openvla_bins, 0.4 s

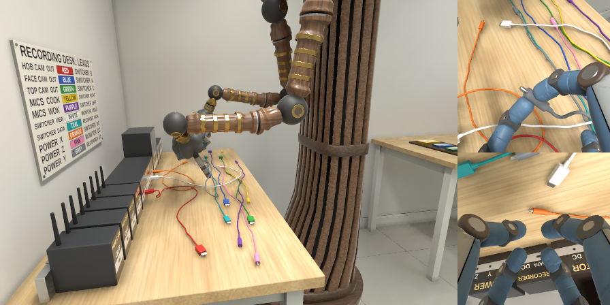R -183 -68 1518, -39 91 17, -71 -18 -68, 33, tips 0 -26 179, 26 0 179, 0 26 179, -26 0 179. L -139 3 1166, 14 34 93, 87 -49 5, 7, tips 0 13 163, 115 0 177, 0 -14 163, -116 0 176. Base. Camera 436, -3 -97 -25

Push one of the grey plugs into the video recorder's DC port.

128 128 128 128 128 128 42 128 128 128 128 128 128 128 128 128 128 128 128 125 131 136 157 110 82 0 128 128 128 128 128 128 128 128 128 128 128 128 128 128 128
